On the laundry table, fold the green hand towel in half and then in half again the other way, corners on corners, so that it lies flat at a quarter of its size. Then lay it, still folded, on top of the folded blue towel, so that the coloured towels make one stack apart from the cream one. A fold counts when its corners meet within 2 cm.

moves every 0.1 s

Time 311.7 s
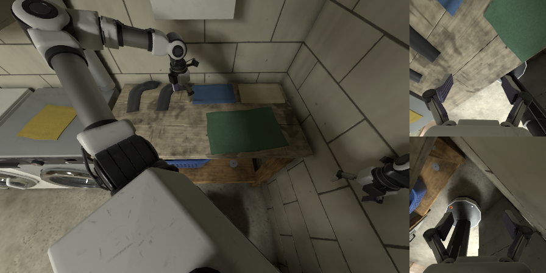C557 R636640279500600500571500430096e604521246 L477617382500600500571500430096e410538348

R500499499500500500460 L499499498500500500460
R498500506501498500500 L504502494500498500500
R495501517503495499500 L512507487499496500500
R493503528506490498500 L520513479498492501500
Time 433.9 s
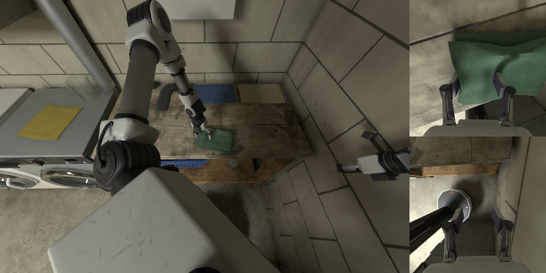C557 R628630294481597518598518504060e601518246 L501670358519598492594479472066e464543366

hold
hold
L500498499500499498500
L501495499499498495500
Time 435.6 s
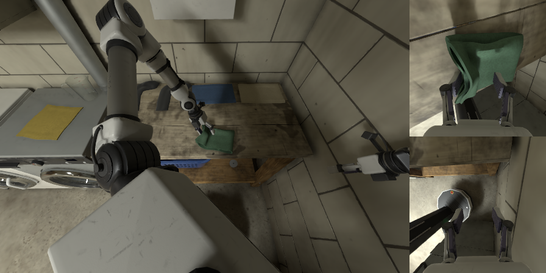C557 R628630293481597518598518504060e601518245 L505660358538591487588459475066e445542365

L498498496
hold
hold
hold
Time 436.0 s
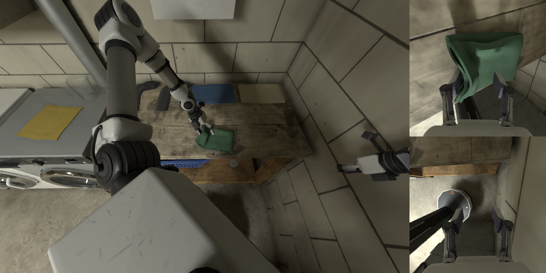C557 R628630293481597518598518504060e601518245 L505660358538591487588459475066e444542365

hold
hold
hold
hold
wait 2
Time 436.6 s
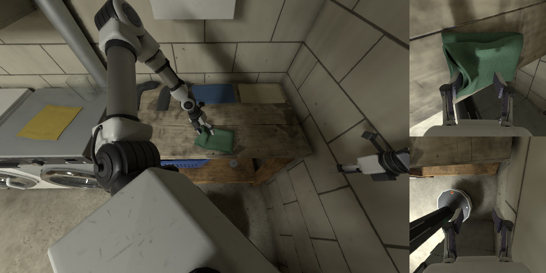C557 R628630293481597518598518504060e601518245 L505660358538591487588459475066e445542365

L494500498499500501500
L489501499497501501504
L486503500496502503500
L487504500495503504507
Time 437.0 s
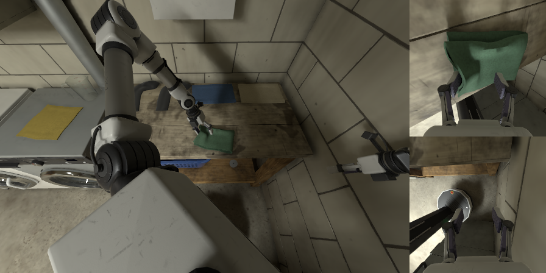C557 R628630294481596518598518504060e601518246 L502660358537591484588460475070e441543364

L488504500494503505500
L491503500493503504505
L493501499494503505500
L496498499495503506506
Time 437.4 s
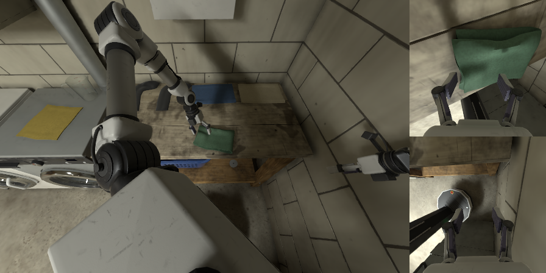C557 R628630293481597518598518504060e601518245 L498662359531592474589463475082e443544365

L505494496497501503500
L516492494499499498500
L523493491501498494500
L525497491503498494500
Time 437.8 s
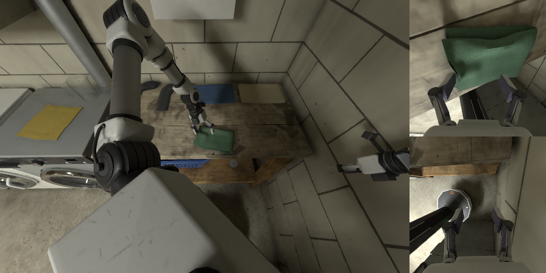C557 R628630293481597518598518504060e601518245 L503661358531591472589462476088e451541365

L521499493505497495500
L514501495508497496500
L506501496511495496500
L500501498513494497500
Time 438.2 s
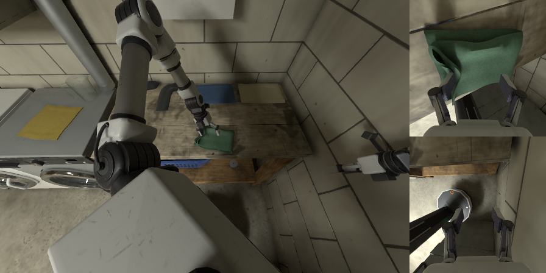C557 R628630293481597518598518504060e601518246 L510662356536591482588460476088e458539365

L498500498514494500500
L498503499514496507500
L499506498513497513500
L501509499511498517500
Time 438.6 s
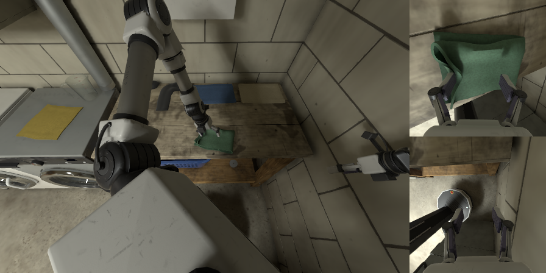C557 R628629293482597518598518504060e602518245 L510663356530595501592471475088e469537364

L501510498509499518500
L500510498508499517500
L499510498506499514500
L499508498504499509500
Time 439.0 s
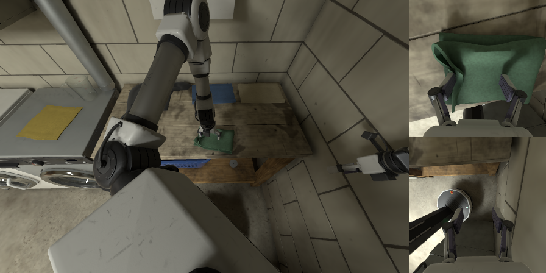C557 R628630294481597518598518504060e600518246 L509667356509599512597495474088e493536357

L499506498502500506500
L499504499
L500503499
L500502499
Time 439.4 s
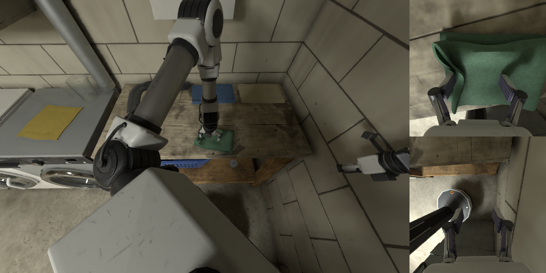C557 R628630294481596518598518504060e601518246 L509669356503599514597501474088e499537355

hold
L499501499
hold
hold
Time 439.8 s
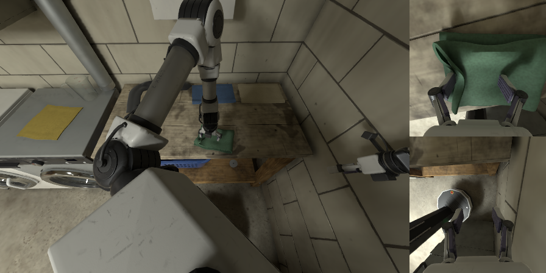C557 R628630294481596518598518504060e601518246 L509669356503599514597501474088e500538355

L498497501500500498500
L496494502499500497500
L494490503499500496500
L491487502499500497500
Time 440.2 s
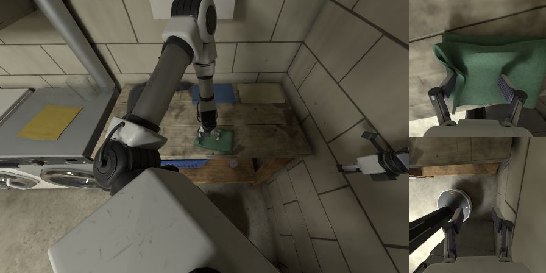C557 R628630294481596518598518504060e601518246 L508667356506599513597498474087e494536357

L491485501
L492484501
L496484500501500502500
L498484499501500503500
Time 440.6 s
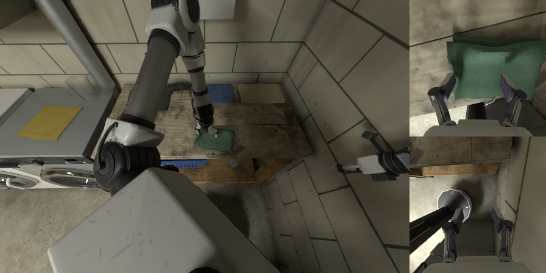C557 R628630293481596518598518504060e601518245 L506662357507599513597497474088e485531358

L500490499501500503500
hold
L500499499
hold
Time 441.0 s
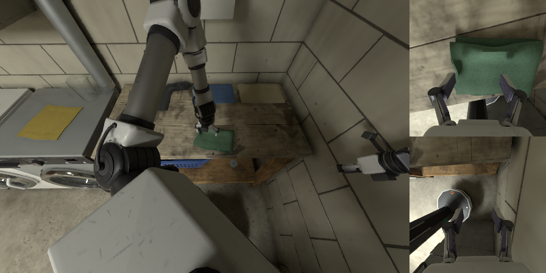C557 R628630294481596518598518504060e601518246 L506659357504599513597499474088e485529357

hold
L502506500496500498500
L504512501493500497500
L503515502492500496500
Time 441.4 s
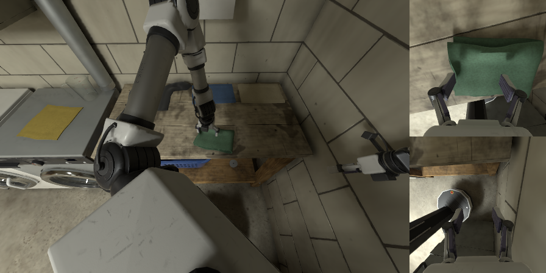C557 R628630294481596519598518504060e601518246 L506661358506599509597496474088e484531358

L501515501493500496500
L499513499496500496500
L499511498498500497500
L499507498
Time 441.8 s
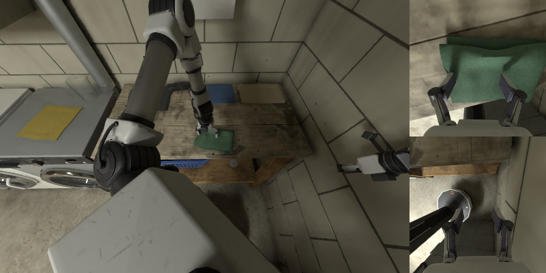C558 R628630293481597518598518504060e601518245 L507666358510599502596491475088e482536361

L500503498
L500496498502500500500
L502491497505500501500
L507489495506500502500
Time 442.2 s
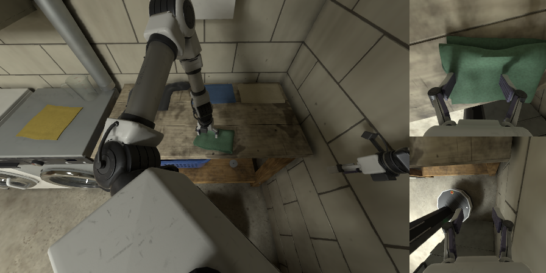C558 R628630293481597518598518504060e601518245 L507666358511599505596491475088e482536361

L514491492506500503500
L517498491506500505500
L515504492505500506500
L509509494503500504500
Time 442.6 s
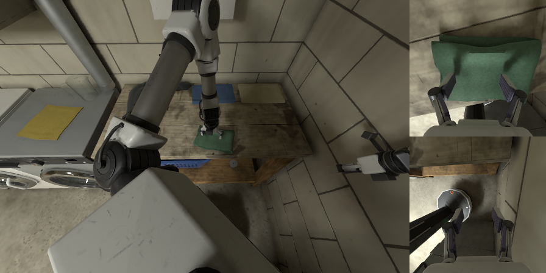C557 R628630294481597518598518504060e601518246 L512665356506599512597498474088e499533353

L503511498
L499510499
L498508500
hold
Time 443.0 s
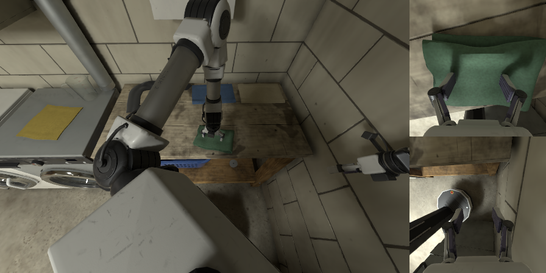C557 R628630293481597518598518504060e601518245 L513669355503599513597500474088e504537353

hold
hold
hold
L499501497500496500500
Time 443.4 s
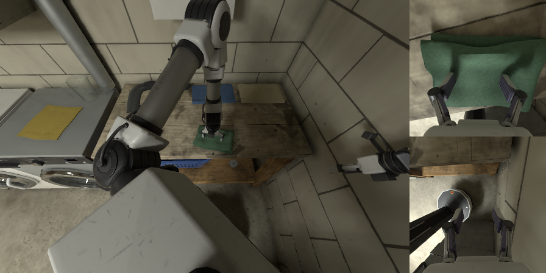C557 R628630293481596518598518504060e601518246 L513669356503599513597500474088e503537353

L500501495500492500500
L500501494499489500500
L501500493498488500500
L501501493498487500500
